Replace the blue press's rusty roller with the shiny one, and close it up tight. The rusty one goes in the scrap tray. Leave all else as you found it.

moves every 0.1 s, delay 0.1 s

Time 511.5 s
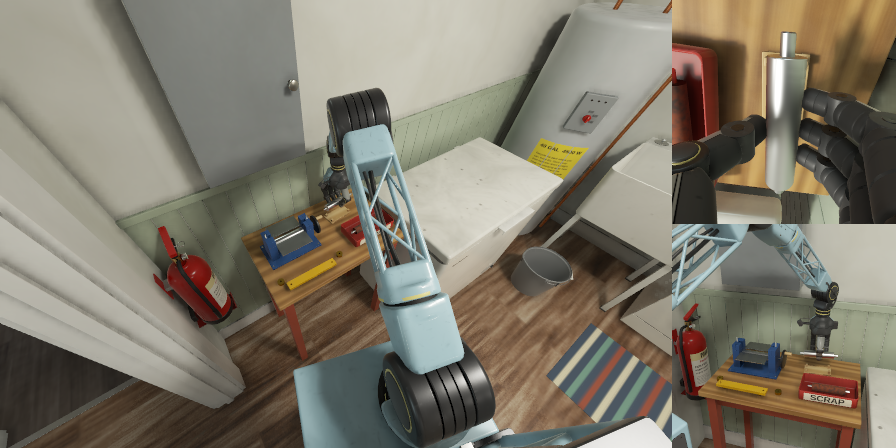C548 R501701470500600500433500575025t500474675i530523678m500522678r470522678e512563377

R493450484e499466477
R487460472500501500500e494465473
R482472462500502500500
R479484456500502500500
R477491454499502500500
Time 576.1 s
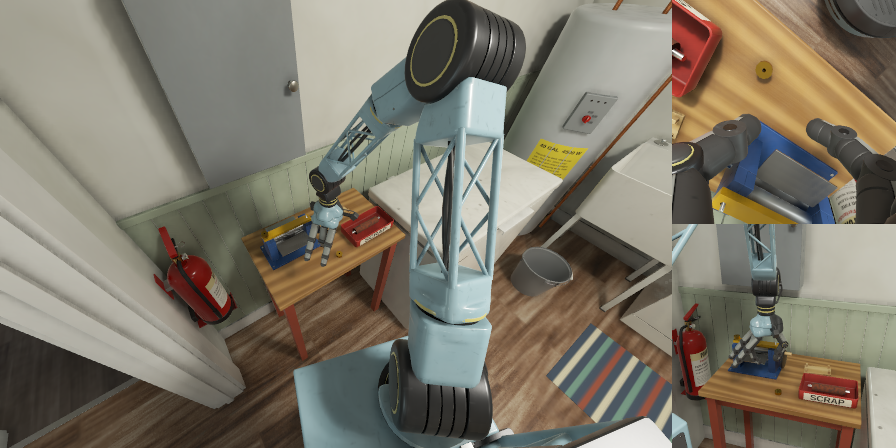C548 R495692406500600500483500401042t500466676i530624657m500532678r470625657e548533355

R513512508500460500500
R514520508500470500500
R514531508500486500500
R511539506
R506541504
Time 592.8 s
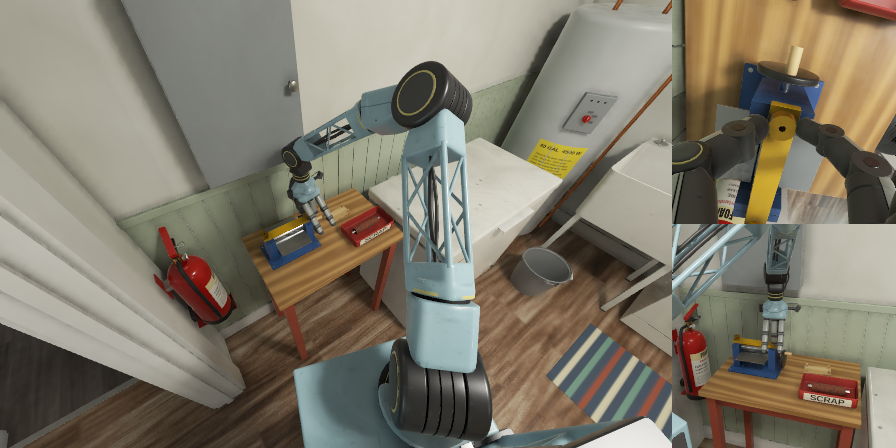C548 R469691434500600500572500430022t500474676i530623658m500520678r470619662e546556377

R499500499500531500500t500513496i500492506m500482493r500494504
R499499499501543500500i500492506m500483493r500495503
R499499500501547500500i500493505r500496503
R499499500500547500500r500492505
R499499500500547500500
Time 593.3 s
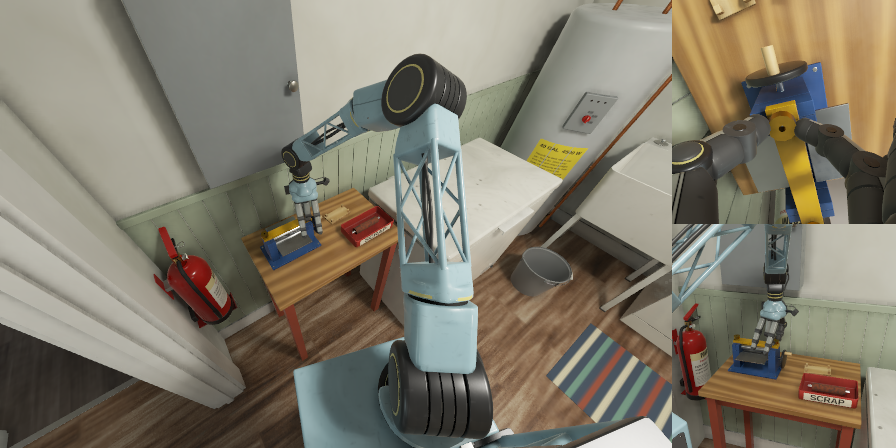C548 R469691434500600500513500401021t500475676i530607671m500520678r470610669e537550372

R499499500500548500500i500501499r500497502
R499499500500548500500r500497501
R500499500500548500500
R499499500500548500500
R499499500500548500500r500496502
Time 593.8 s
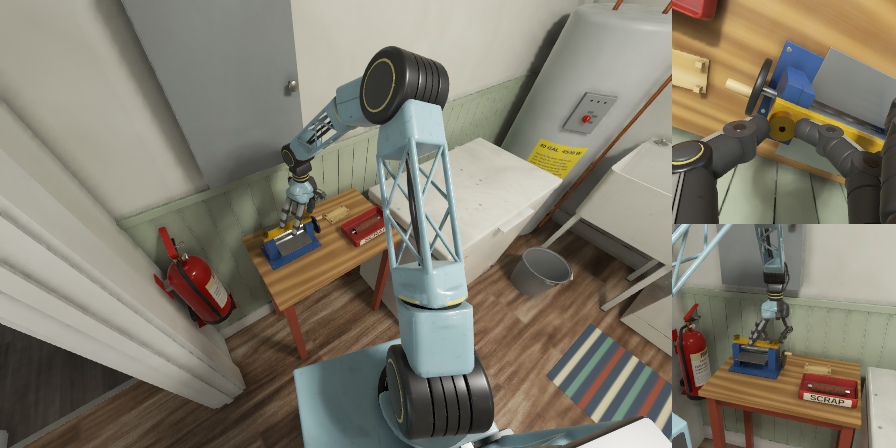C548 R469691435500600500429500429021t500475676i530603673m500520678r470602673e526546367

R500499500500548500500r500495502
R500499500500548500500
R500499500500549500500r500496502
R500499500500550500500
R500499500500550500500
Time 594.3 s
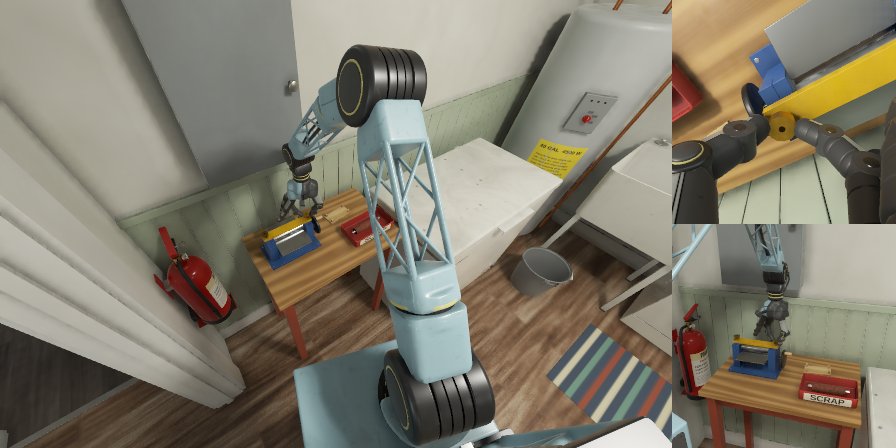C548 R469691435500600500401500515021t500475676i530603674m500520678r470596676e515543362

R500499500500550500500
R500499500500550500500
R501499500500550500500
R500499499499551500500
R500499499499551500500
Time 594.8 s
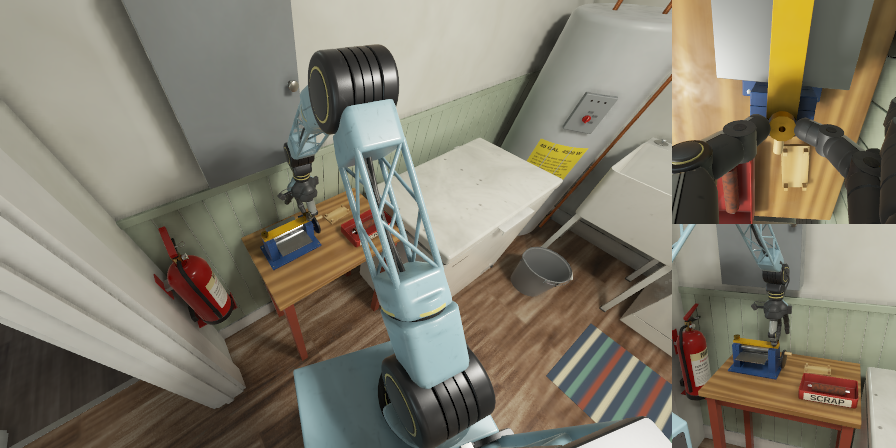C548 R470691435500600500456500590021t500475676i530603674m500520678r470595676e503542357

R500499499500550500500
R500499499500550499500
R500499499500551499500
R501499499500550500500
R501499499500549500500
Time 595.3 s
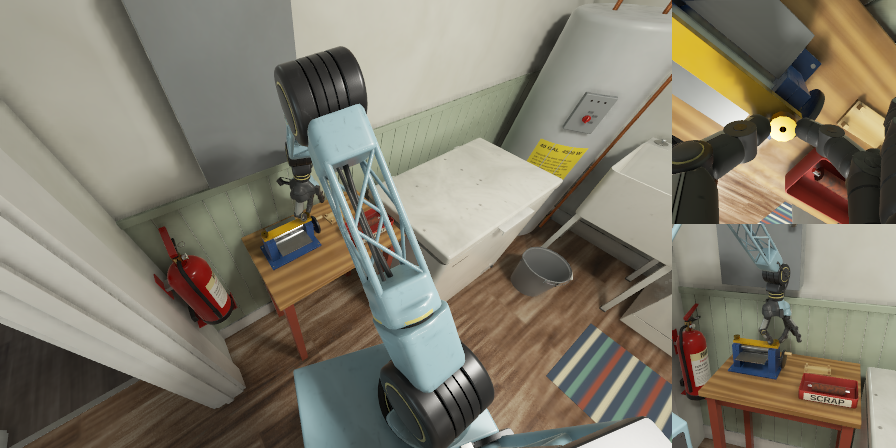C548 R470691435500600500549500587021t500475676i530603674m500520678r470595676e492543351

R501499499499548500500
R500499499499548500500
R500500499500548500500e476507489
R500500499500548500500
R500499499499548499500
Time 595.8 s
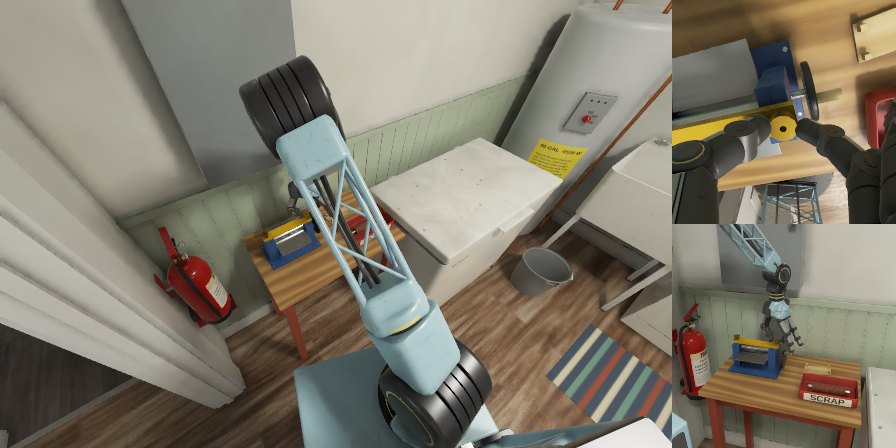C548 R470691435500600500599500513021t500476676i530603674m500521678r470595676e480547346

R500500499499547500500
R500500499500546500500
R500499499500546500500
R499500499499546499500
R499500499499546499500
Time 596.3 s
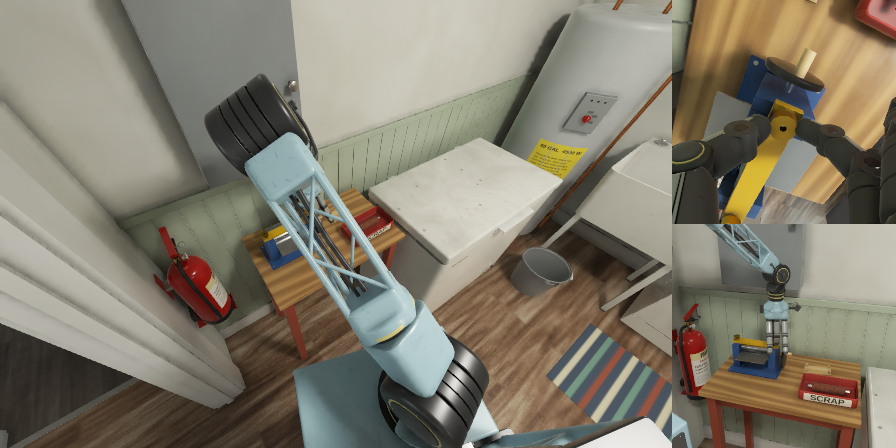C548 R470691435500600500572500431021t500476676i530603674m500520678r470595676e469552342

R499500499500546500500
R500500499500540500500t500508497i500503498m500488496
R500500499500523500500t500502499i500501499m500497499
Rt500499500i500501500m500501500
R500499499
